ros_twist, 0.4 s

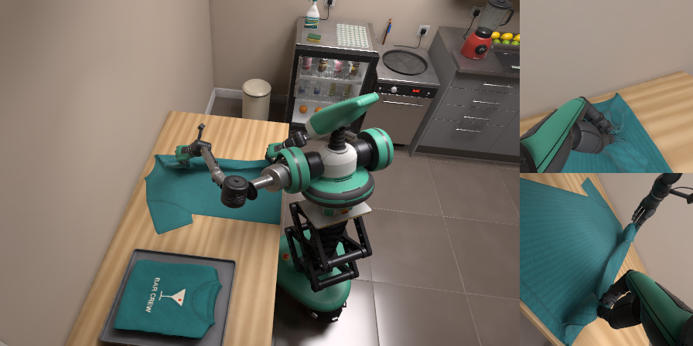R 324 175 77, 29 -8 -95, 27 96 0, 1, tips 15 36 125, 21 51 126, 4 52 126, -12 47 122, -28 49 110. L 439 580 136, 40 -19 -90, -41 -91 1, 0, tips 14 -38 125, 21 -52 126, 4 -52 126, -12 -47 122, -28 -49 110. Base. Camera -767 720 1364, 61 -27 -75, -35 -94 5

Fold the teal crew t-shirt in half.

right_twist: {linear: {x: -0.026, y: 0.014, z: -0.038}, angular: {x: -0.01, y: -0.05, z: -0.02}}
right_gripper: {position: 0.000}
right_thumb: {thumb_x: 0.000, thumb_y: 0.000, thumb_z: 0.000}
right_index: {index_x: 0.000, index_y: 0.000, index_z: 0.000}
right_middle: {middle_x: 0.000, middle_y: 0.000, middle_z: 0.000}
right_ring: {ring_x: 0.000, ring_y: 0.000, ring_z: 0.000}
right_little: {little_x: 0.000, little_y: 0.000, little_z: 0.000}
left_twist: {linear: {x: -0.060, y: 0.030, z: -0.087}, angular: {x: -0.03, y: -0.08, z: 0.12}}
left_gripper: {position: 0.000}
left_thumb: {thumb_x: 0.000, thumb_y: 0.000, thumb_z: 0.000}
left_index: {index_x: 0.000, index_y: 0.000, index_z: 0.000}
left_middle: {middle_x: 0.000, middle_y: 0.000, middle_z: 0.000}
left_ring: {ring_x: 0.000, ring_y: 0.000, ring_z: 0.000}
left_little: {little_x: 0.000, little_y: 0.000, little_z: 0.000}
cmd_vel: {linear: {x: 0.000, y: 0.000}, angular: {z: 0.000}}
